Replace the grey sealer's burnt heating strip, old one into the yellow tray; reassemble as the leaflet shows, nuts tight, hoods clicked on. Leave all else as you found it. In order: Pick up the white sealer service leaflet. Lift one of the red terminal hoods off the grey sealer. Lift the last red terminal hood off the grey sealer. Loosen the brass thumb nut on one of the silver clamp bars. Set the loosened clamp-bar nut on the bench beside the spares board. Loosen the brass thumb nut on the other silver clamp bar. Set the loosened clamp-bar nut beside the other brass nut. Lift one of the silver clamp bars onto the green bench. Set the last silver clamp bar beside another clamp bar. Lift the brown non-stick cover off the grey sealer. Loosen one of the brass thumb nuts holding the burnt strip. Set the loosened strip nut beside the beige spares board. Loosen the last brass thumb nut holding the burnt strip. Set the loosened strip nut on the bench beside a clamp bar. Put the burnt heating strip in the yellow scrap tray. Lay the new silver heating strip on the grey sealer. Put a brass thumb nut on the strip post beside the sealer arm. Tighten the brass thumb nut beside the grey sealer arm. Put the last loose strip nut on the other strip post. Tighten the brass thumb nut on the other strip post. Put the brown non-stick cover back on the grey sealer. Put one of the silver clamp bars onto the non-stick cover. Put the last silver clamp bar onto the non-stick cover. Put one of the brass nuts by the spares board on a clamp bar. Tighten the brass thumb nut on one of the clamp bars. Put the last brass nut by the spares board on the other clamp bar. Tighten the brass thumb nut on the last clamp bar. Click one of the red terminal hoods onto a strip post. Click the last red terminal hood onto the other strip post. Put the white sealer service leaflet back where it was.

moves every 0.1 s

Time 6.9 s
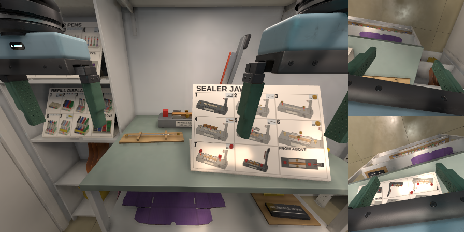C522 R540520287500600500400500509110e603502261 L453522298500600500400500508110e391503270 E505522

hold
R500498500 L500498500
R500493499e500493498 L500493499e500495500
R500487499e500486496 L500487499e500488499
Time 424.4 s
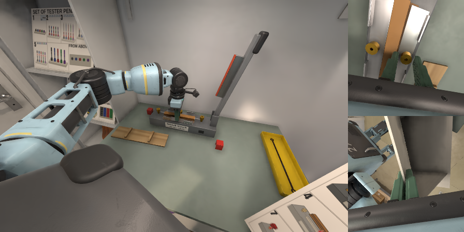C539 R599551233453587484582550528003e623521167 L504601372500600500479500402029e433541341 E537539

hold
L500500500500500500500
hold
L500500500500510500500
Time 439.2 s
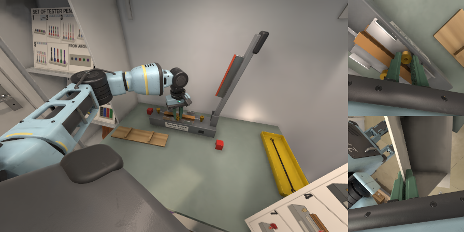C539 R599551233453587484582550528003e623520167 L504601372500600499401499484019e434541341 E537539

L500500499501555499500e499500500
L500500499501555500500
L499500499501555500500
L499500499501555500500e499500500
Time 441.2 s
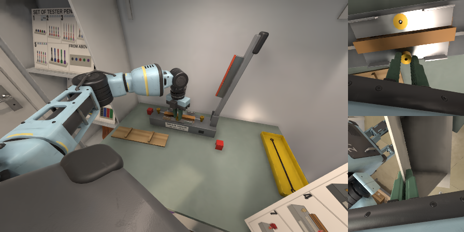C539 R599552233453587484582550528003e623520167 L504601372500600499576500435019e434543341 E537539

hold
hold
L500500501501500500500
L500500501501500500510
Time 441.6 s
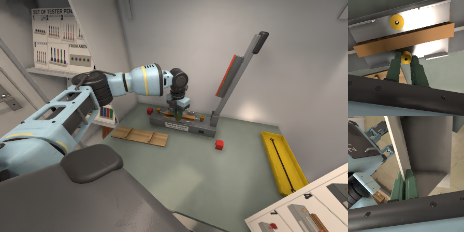C539 R599551233453587484582550528003e623521167 L504601372500600500574500432022e433543341 E537539

hold
hold
hold
L500500499500497500500
L500500499500481500500
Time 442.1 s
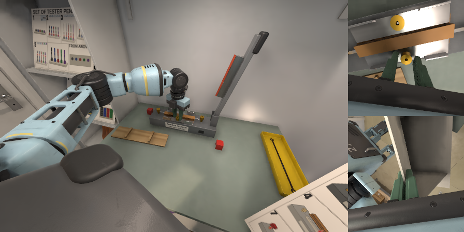C539 R599551233453587484582550528003e623521167 L504601372500600500575500434029e433543341 E537539

L500500500499464500500
L500500500499452499500e499499500
L500500500499447500500
L499500500499445500500
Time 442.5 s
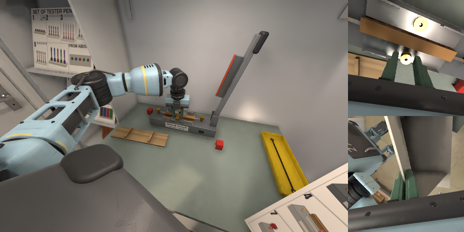C539 R599551233453587484582550528003e623520167 L504601372500600500600500493029e433542341 E537539

L500500500499445500500e501497500
L500500500499445500500
L500499500499445500500
L500501500499445500500
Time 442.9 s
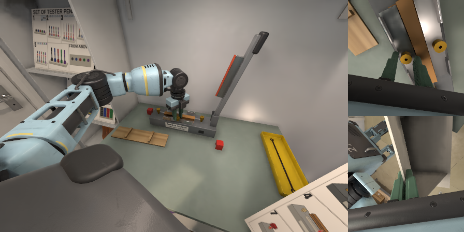C539 R599552233453587484582550528003e623521167 L504601372500600500573500569029e433542341 E537539

L500500500499444500500e500498500
L500500500499445500500
L500499500499445500500
L500500500499445500500
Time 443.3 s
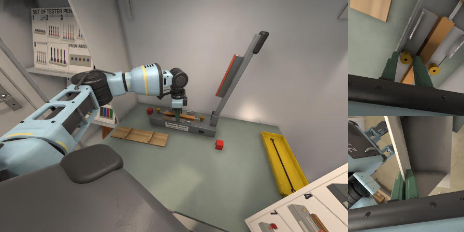C539 R599551233453587484582550528003e623521167 L504601372500600500498500600029e433542341 E537539

L500500500499445500500e500498500
L499500500499445500500
L500500500499445500500
L500500500499445500500e501497500
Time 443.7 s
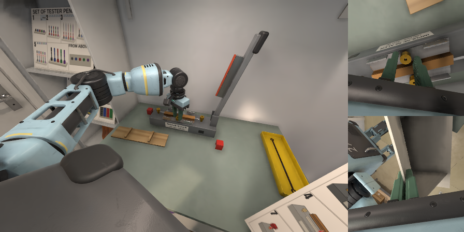C539 R599551233453587484582550528003e623520167 L504601372500600500425500566029e433542341 E537539

L500500500499445500500
L500499500499445500500
L500501500499445500500
L500500500499445500500e500498500
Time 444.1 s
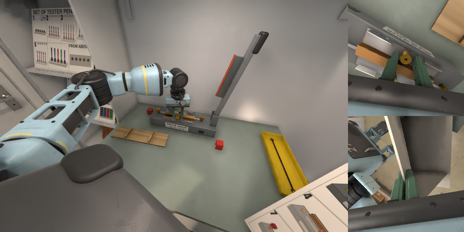C539 R599552233453587484582550528003e623521167 L504601372500600500401500490029e433542341 E537539

L500500500499445500500
L500499500500445500500
L500500500499445500500e500498500
L500500500499449500500
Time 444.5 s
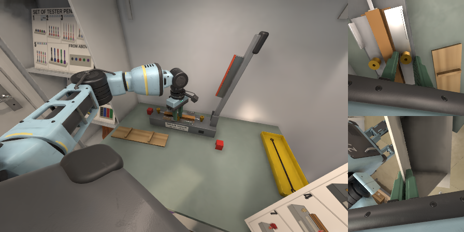C539 R599551233453587484582550528003e623521167 L504601372500600500440500420029e433541341 E537539

L500500500500456500500
L499500499500473500500
L499500500
hold
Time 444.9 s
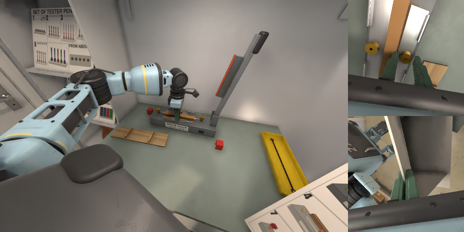C539 R599551233453587484582550528003e623521167 L504601372500600500478500402029e433541341 E537539

L501500500500500500471
hold
L500500500
hold
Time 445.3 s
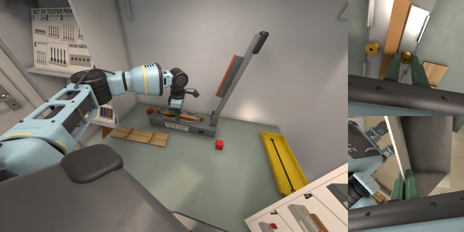C539 R599551233453587484582550528003e623520167 L504601372500600500479500402020e433541341 E537539

L500500500500503500500
L500500500500519500500
L500500500500537500500e501497500
L500500500501548500500
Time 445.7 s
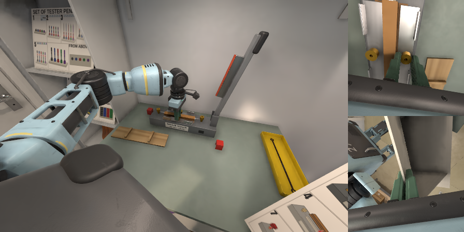C539 R599551233453587484582550528003e623521167 L504601372500600500452500412020e434541341 E537539

L500500500501552500500
L500500500501555500500
L500500500501555499500e499500500
L500500500501555499500
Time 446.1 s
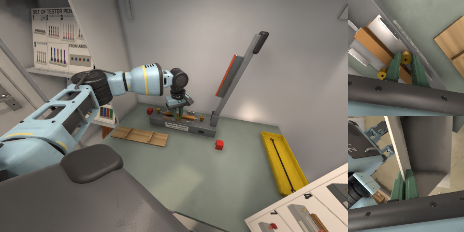C539 R599551233453587484582550528003e623521167 L504601372500600499403500474020e434541341 E537539

L500500500501555500500
L500500500501555500500e500500500
L500500500501555500500
L500500500501555500500
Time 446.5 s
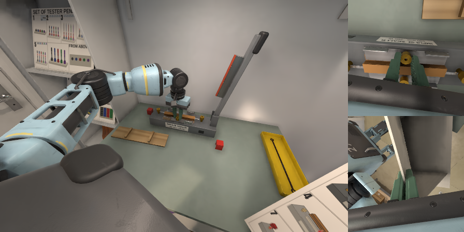C539 R599551233453587484582550528003e623521167 L504601372500600500415500553020e433542341 E537539

L499500500501555500500e499500500
L499500500501556500500
L500500500501556500500
L500500500502556500500e500500500
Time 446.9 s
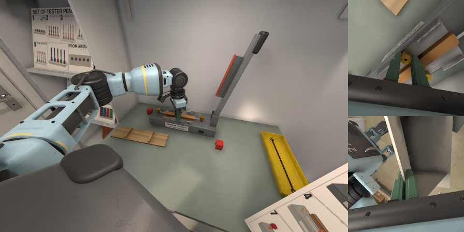C539 R599551233453587484582550528003e622521167 L504601372500600499482501598020e433543341 E537539

L500500500502555500500
L500500500502555500500
L500500500501555500500e500499500
L500500500501555500500
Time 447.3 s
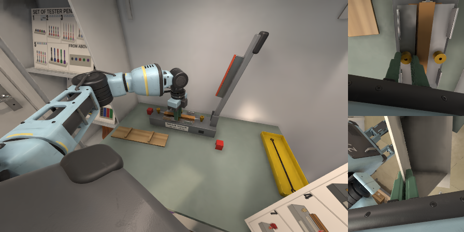C539 R599551233453587484582550528003e623520167 L504601372500600499560501580020e434542341 E537539

L500500500502555500500
L500500500502556500500e500498500
L500500500501556499500
L500500500500555500500
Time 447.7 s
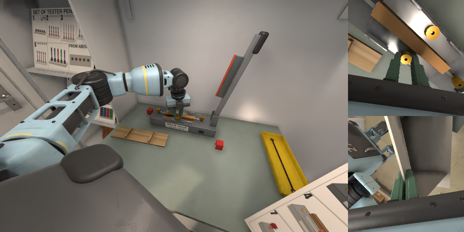C539 R599551233453587484582550528003e623521167 L504601372500600500600500509020e434542341 E537539

L499500500501555500500
L500500500501551500500e497499499
L500500500501544500500
L500500500500528500500
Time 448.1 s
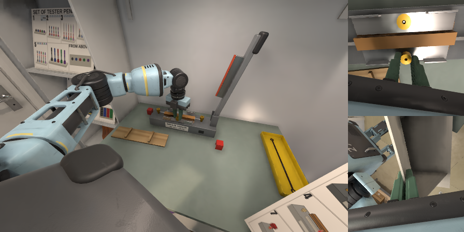C539 R599552233453587484582550528003e623521167 L504601372500600500580500440021e433543341 E537539

L499500500500511500500
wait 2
L500500500500500500510
L500500500500500500508
hold
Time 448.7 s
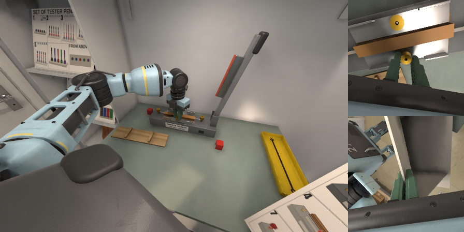C539 R599552233453587484582550528003e623521167 L504601372500600500574500433021e433543341 E537539

hold
hold
hold
L498496501500499500500
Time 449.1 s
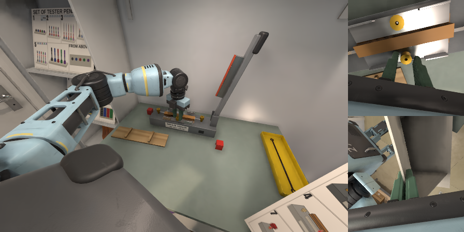C539 R599552233453587484582550528003e623521167 L504601372500600500574500433029e433543341 E537539

L497488502500496500500
L490483508500487500500
L479483517500473500500
L468488525499461500500e483494497
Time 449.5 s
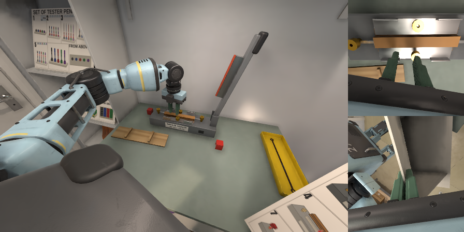C539 R599552233453587484582550528003e622521167 L497595377500600500590500457029e430541341 E537539

L461493531499453500500e481495496
L458499532499450500519e482499496
L458502533500449500500e484501496
L459507533500450500500e490503498
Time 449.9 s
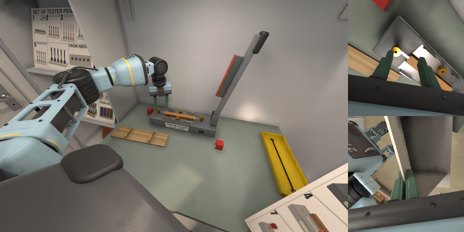C539 R599551233453587484582550528003e623520167 L479594391500600500595500530048e423540339 E537539

L459509533500450500500e492505498
L461511532500450500500e497503499
L464516528499451500500
L471516523500457500500
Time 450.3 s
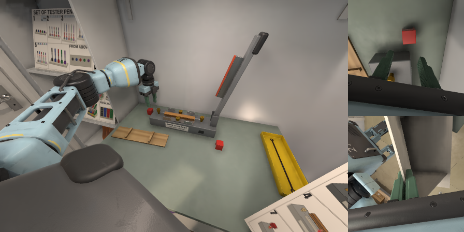C539 R599552233453587484582550528003e623521167 L463600404500600500550500587048e422542339 E537539

L482518514500470500500
L491512507500483500500
L497506502500493500500
L500501501
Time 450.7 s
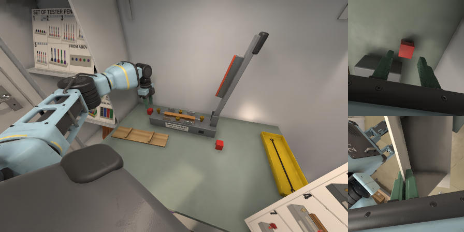C539 R599552233453587484582550528003e623521167 L460605407500600500529500596048e423545339 E537539

hold
hold
L500509500500499500500
L500518500500498500500
L499522500500498500500
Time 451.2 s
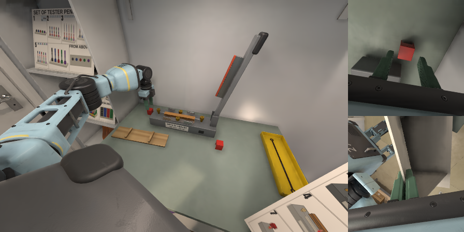C539 R599552233453587484582550528003e623521167 L460608407500600500528500596048e423547339 E537539

L500520501500498500500
L500517500
L500513500
L499507500
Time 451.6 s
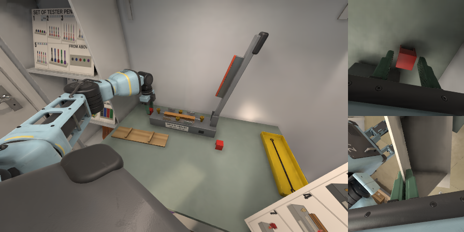C539 R599552233453587484582550528003e623521167 L459616407500600500526500597048e424550340 E537539

L500502500
hold
L500500500500500500460
L500500500500500500460
L500500500500500500460
